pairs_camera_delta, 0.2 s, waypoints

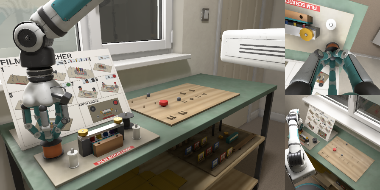R -249 104 578, 2 96 29, -100 2 2, 13, tips 0 -13 147, 13 -4 147, 9 12 146, -9 12 147, -13 -4 147. Base. Camera 1103, -2 -96 -29

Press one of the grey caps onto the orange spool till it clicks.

position x=+0 y=+3 z=+1 grip=-12 thumb thumb_x=+0 thumb_y=+14 thumb_z=-8 index index_x=-19 index_y=+6 index_z=-12 middle middle_x=-10 middle_y=-14 middle_z=-10 ring ring_x=+11 ring_y=-16 ring_z=-12 little little_x=+19 little_y=+6 little_z=-12 | base forward=+0 left=+0 turn_left=+0.0
